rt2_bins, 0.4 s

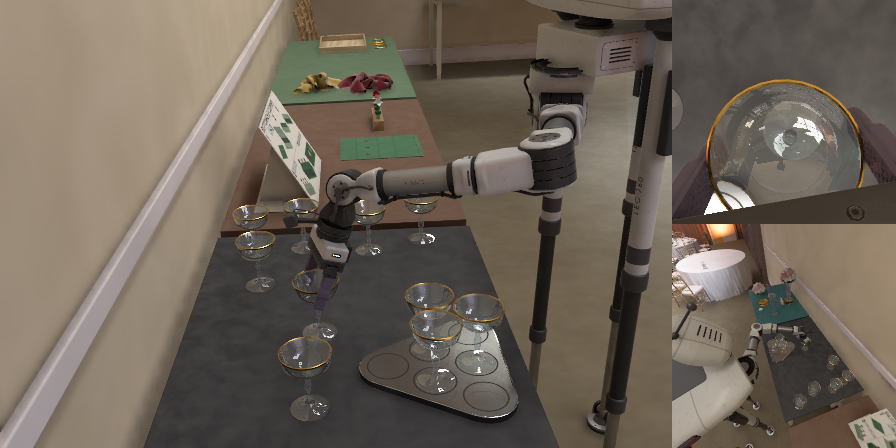R 848 78 133, 36 -2 -93, -9 -100 -1, 93. Base. Camera 1163 1199 826, -28 -86 -43, -94 34 -6

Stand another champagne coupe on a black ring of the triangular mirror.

0 96 190 143 128 127 123 58 128 128 128
